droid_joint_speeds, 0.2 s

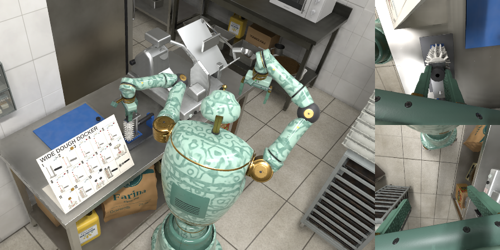R joints 158 22 -92 87 -91 142 -161, 338 -85 459, 0 0 -100, 0 100 0, 110. L joints 108 7 67 138 -68 -123 -143, 166 480 192, 0 0 -100, 61 79 0, 24. Torso joints 267. Base. Camera -979 -215 1498, 67 22 -71, 40 -91 11

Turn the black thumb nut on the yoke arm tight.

[0.00, 0.00, 0.00, 0.00, 0.00, 0.00, 0.00, 0.00, -0.14, 0.05, -0.05, 0.00, 0.18, -0.24, -1.38, 0.87, 0.000, 0.000, 0.000, 0.00]
